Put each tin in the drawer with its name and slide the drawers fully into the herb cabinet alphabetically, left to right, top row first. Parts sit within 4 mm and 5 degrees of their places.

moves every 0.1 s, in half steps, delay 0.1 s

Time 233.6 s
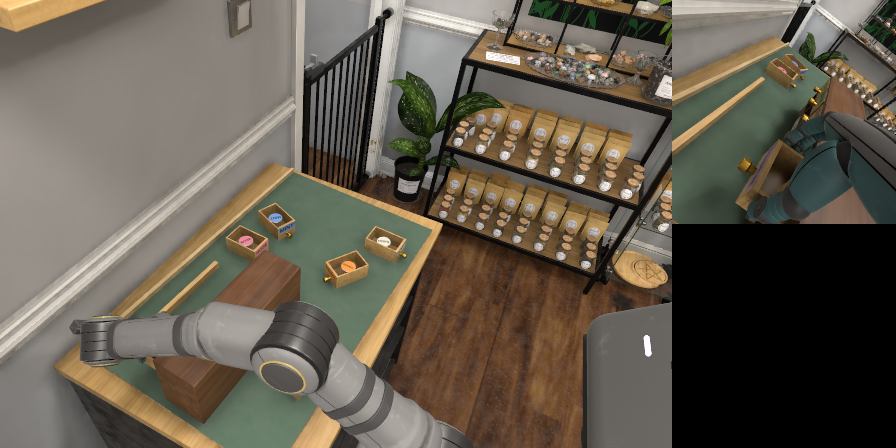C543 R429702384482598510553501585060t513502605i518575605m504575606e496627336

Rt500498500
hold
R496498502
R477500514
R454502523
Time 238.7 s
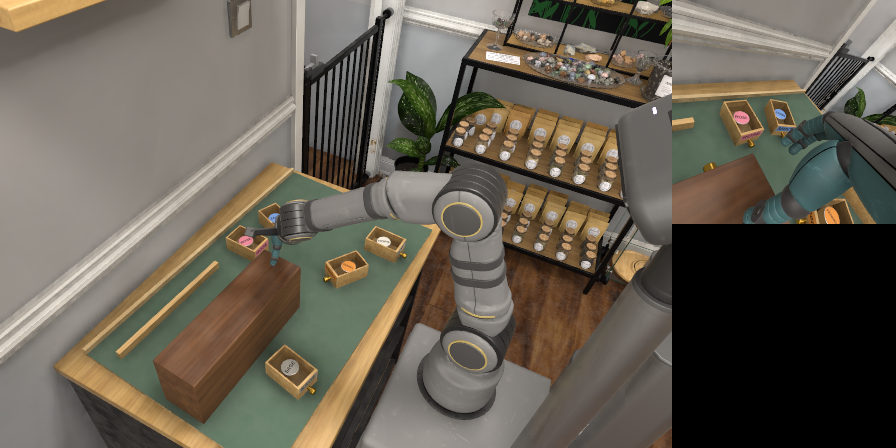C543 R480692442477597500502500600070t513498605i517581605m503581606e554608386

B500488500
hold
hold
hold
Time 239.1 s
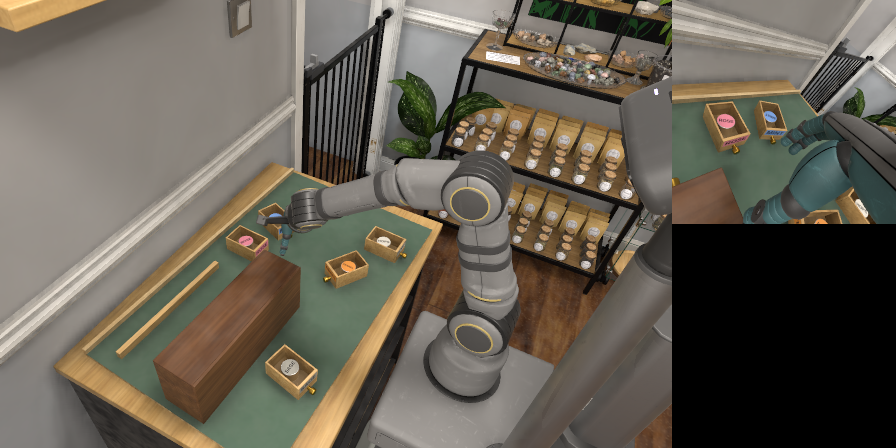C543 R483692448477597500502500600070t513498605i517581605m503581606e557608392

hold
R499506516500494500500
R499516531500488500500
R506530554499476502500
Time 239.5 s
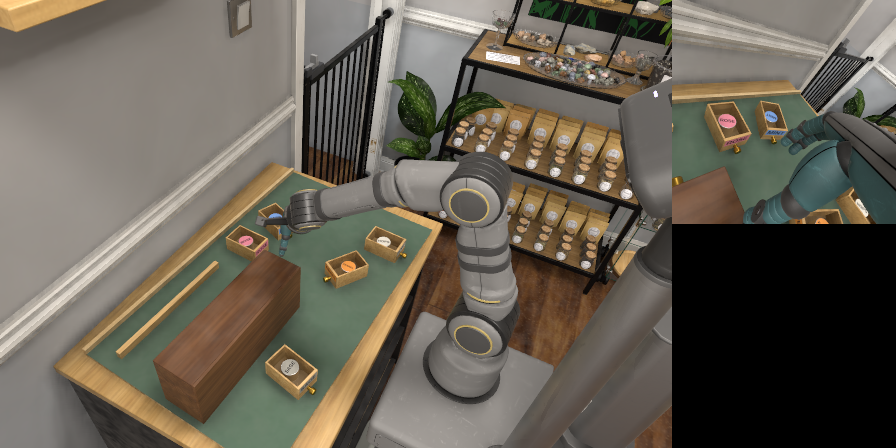C543 R483693449477597500500500600070t513498605i517581605m503581606e557608393

R516544567499466502500
R539556565501460503500
R559564552501456503500
R585568524501458503500
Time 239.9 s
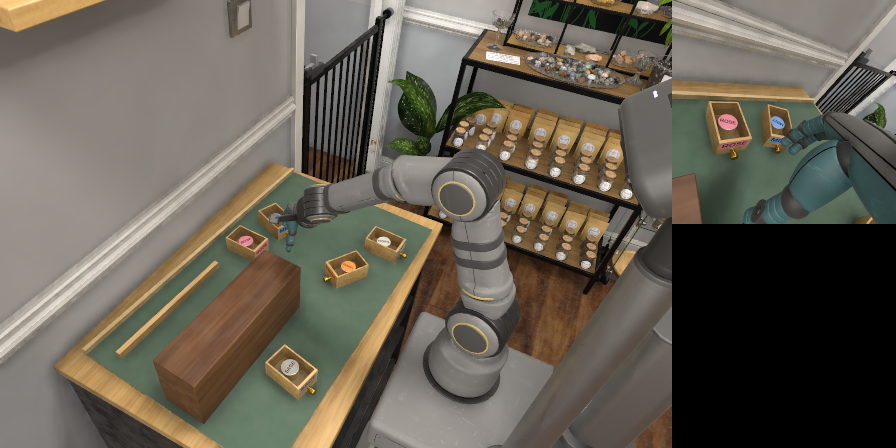C543 R487701459477597495480500598070t513498605i517581605m503581606e556609398

R602566501498460503500
R607560481498466503500
R604554472499470502500
R583550475499478502500
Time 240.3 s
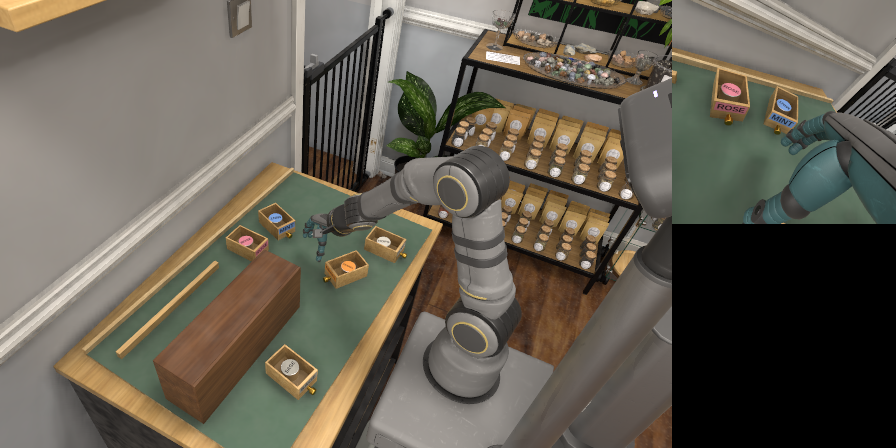C543 R504712459477597489458500591070t513498605i517581605m503581606e557609398

R560548481500484500500
R533548490
R515544495
R504538500
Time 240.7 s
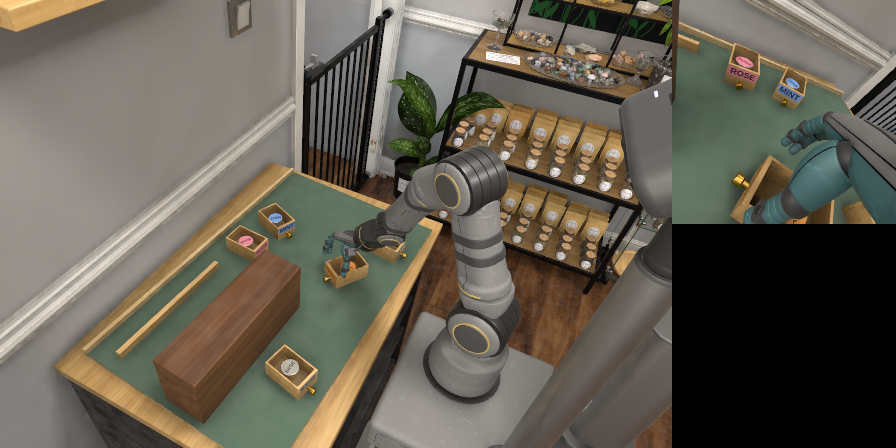C543 R514720456478597488450500587070t513498605i517581605m503581606e554611401

R502528501
R499516502
hold
R499502502
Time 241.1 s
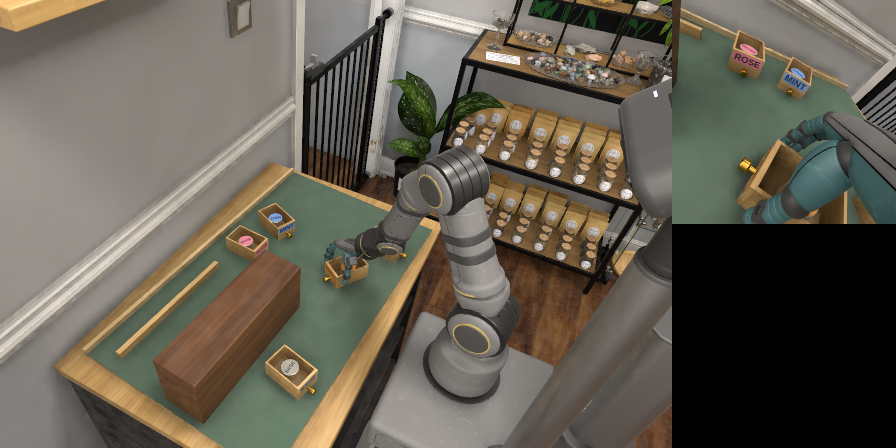C543 R514725456478597487450500587070t513498605i517581605m503581606e551613403

hold
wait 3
R498500499
hold
hold
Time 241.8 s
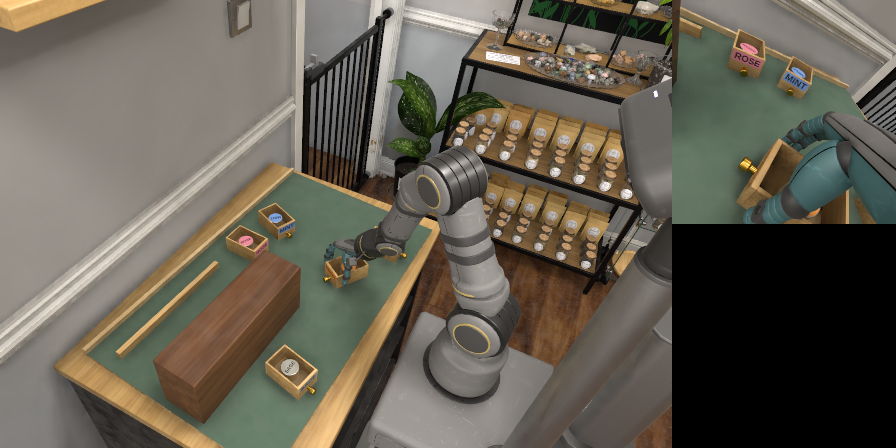C543 R514725456478597487450500587070t513498605i517581605m503581606e551613403

hold
Rt500502500i500498500m500498500
Rt500504500i500495500m500496500
Rt500504500m500496500
Rt500504500i500495500m500495500
Rt500504500i500495500m500495500
Rt500504500i500495500m500495500
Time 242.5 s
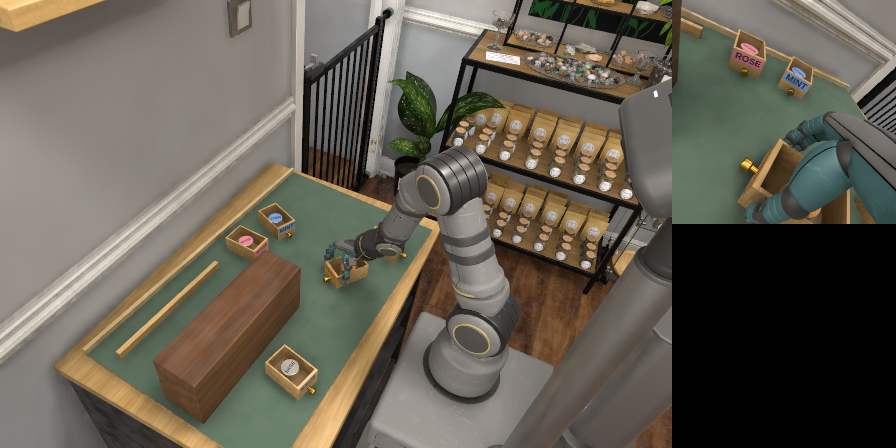C543 R514725456478597487450500587060t513503605i517575605m503576606e551613403

Rt500504500i501495500m500495500
Rt500499500i501500500m500495500
Rt500504500i500497500m500499499
Rt500514500i499492500m500497499
Rt501524498i499486499m500494499
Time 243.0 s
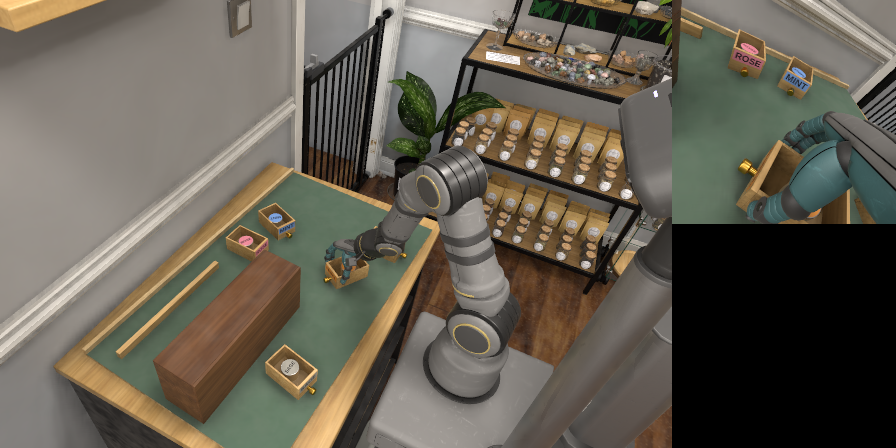C543 R514725456478597487450500587056t513503605i518572605m503572606e551613403

Rt501525497i500485499m500493499
Ri500484498m500491499
R498496499
R497490501500500496500
R491474499502502494500
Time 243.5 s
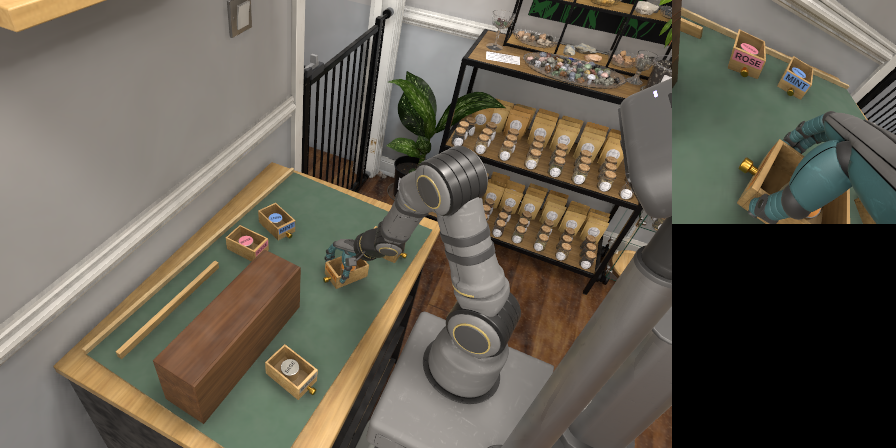C543 R514725456478597487450500587052t513506605i518571605m503572605e551613403

R482454498504506493500
R466428497503512495500
R451408495502518497500
R436394496501524498500
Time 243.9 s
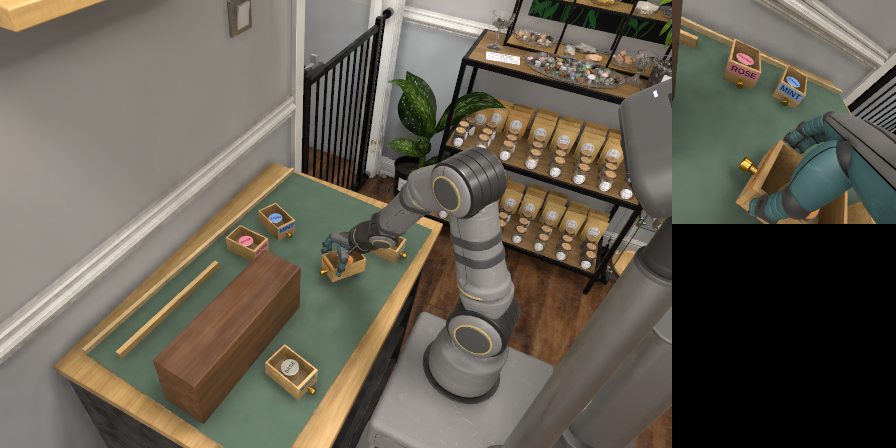C543 R509714455481598490456500590052t513506605i518571605m503571605e558608396

R429388495500528500500
R424386492500530500500
R423388490500530500500
R416396491500532500500
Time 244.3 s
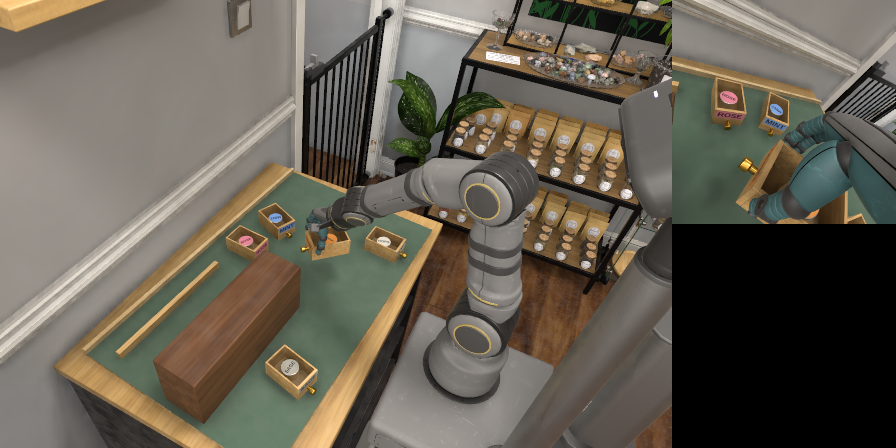C543 R497695454480598494472500596052t513506605i518571605m503571605e565606390

R408408491500536500500
R398430491500540500500
R391452489500544500500e424524525
R385472490500546500500
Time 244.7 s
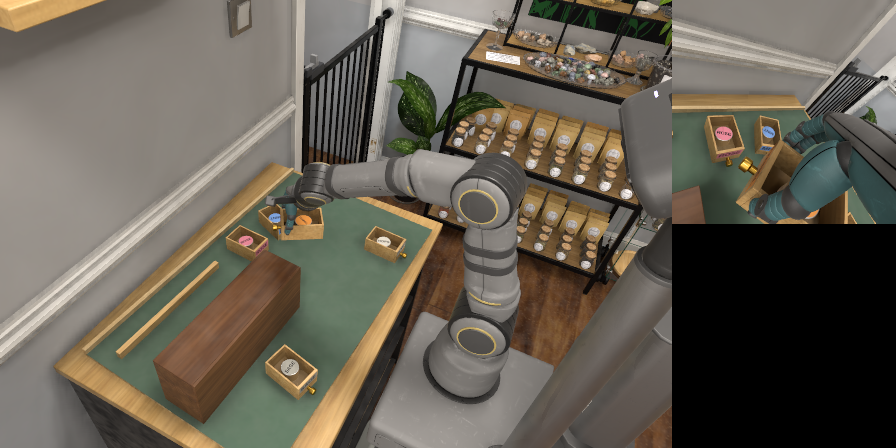C543 R480681453479598499495500600052t513506605i518571605m503571605e557608391

R382488490500546500500
R381498489500546500500
R383508489502546501500
R395528489502542501500
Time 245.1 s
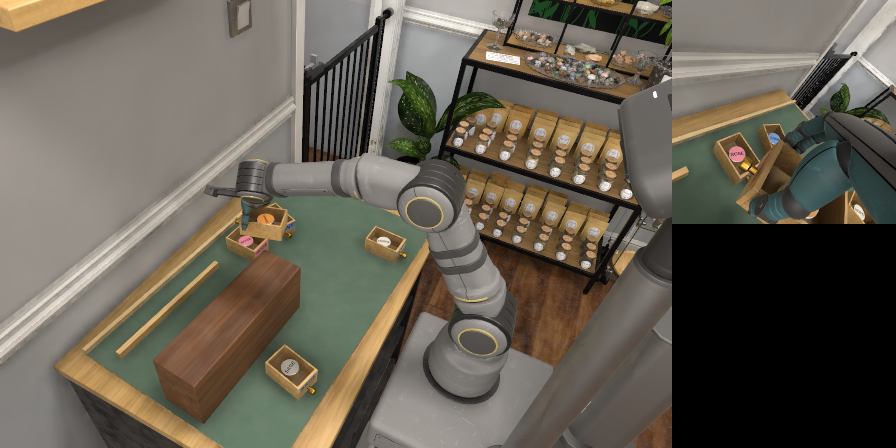C543 R459680451480598504523501597052t513506605i518571605m503571605e537618396

R410552492502536501500
R432584494501526503500
R453608496501518503500
R472622499
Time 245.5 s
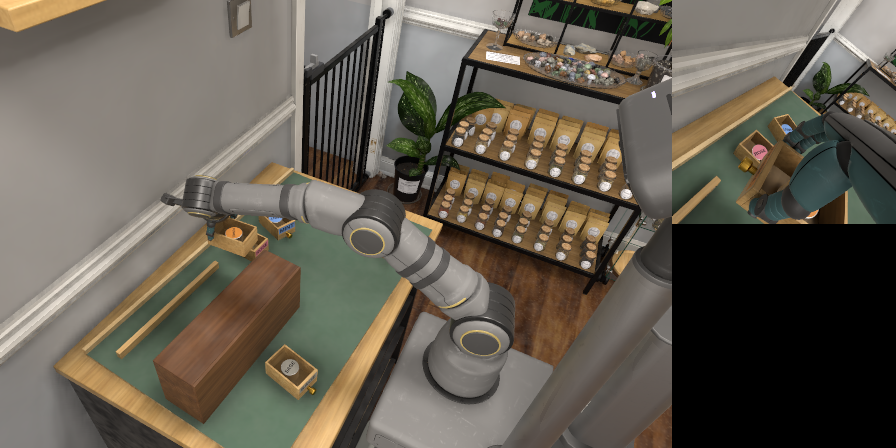C543 R446693450481598508540500592052t513506605i518571605m503571605e521636398

R488620497500504500500
R503602495500502500500
R515576491
R521544490
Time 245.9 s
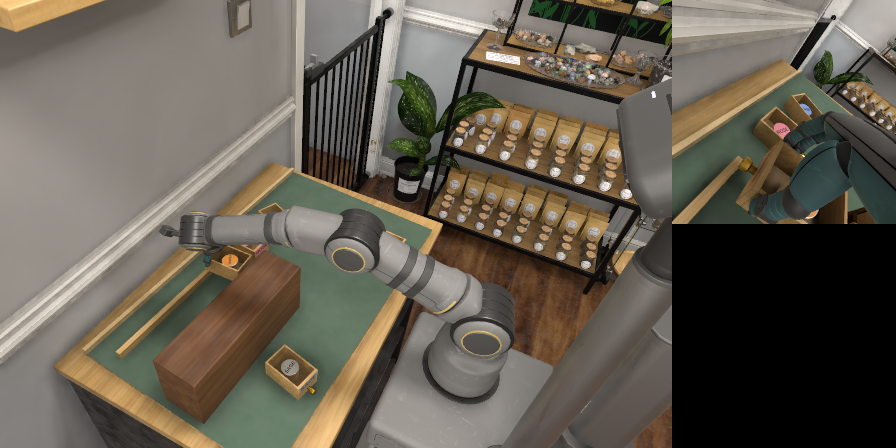C543 R445712449481598509542500591052t513506605i518571605m503571605e517643397

R519520489
R513506494
hold
hold
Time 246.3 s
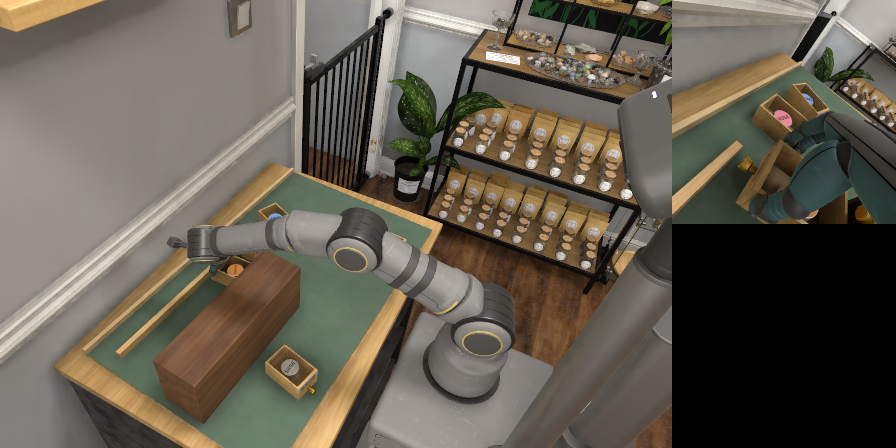C543 R448715448481598509542500591052t513506605i518571605m503571605e518641396

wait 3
R500496500
R502496501
hold
hold
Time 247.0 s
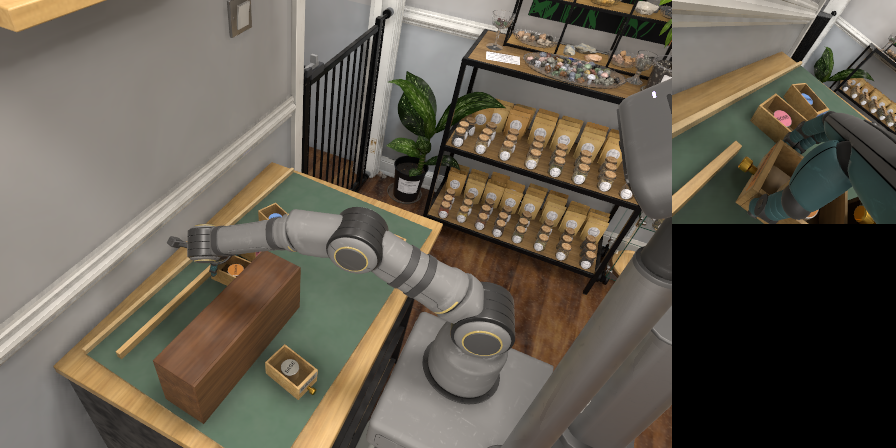C543 R448714448481598509542500591052t513506605i518571605m503571605e518641396

hold
R506494499503502509500
R511492498508504517500
R515492495506504516500
R515494495
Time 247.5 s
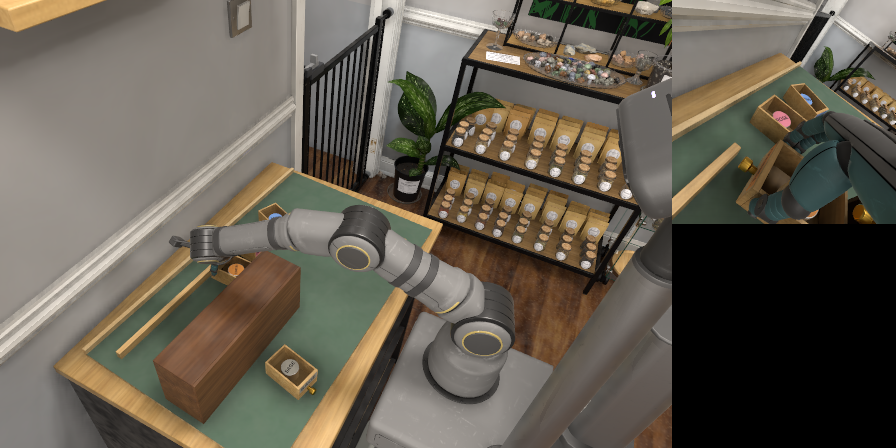C543 R448714447475596512544500590052t513506605i518571605m503571605e520637395

R512496496
R510498495
R504494493
R501492491
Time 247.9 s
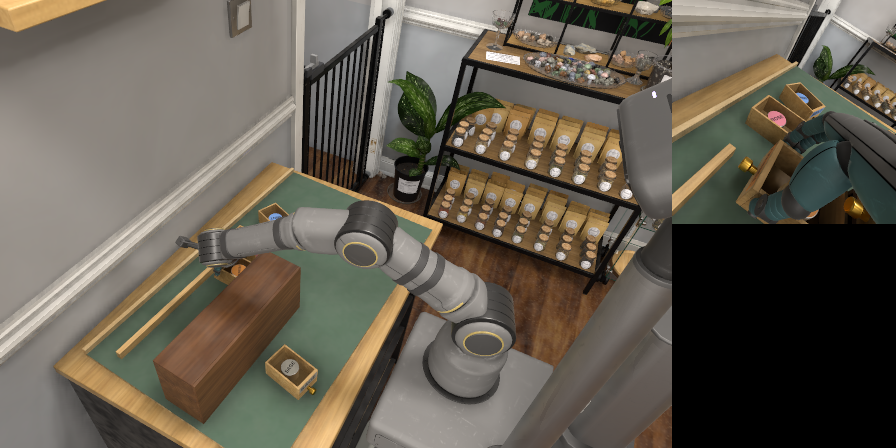C543 R450713447473595513544501590052t513506605i518571605m503571605e521635394

R503496495497506493500
R507504500494510487500
R512510503493514486500
R512510503493512486500
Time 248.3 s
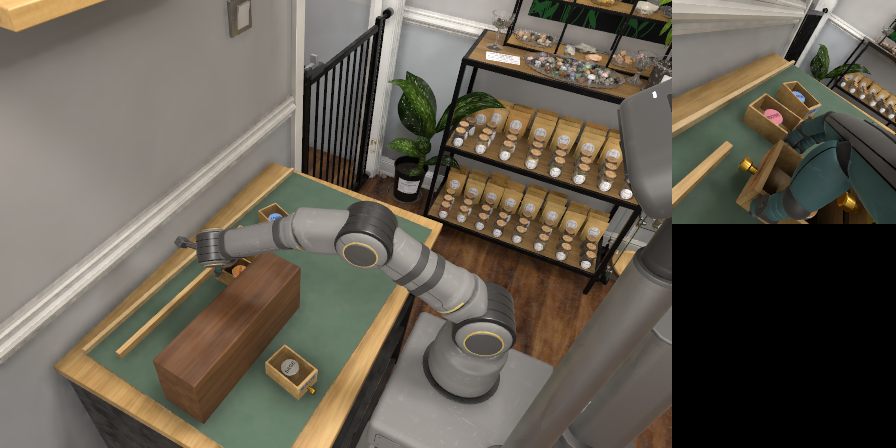C543 R451713446478597512547500588052t512506605i518571605m503572606e520637394

R512506500
hold
hold
hold
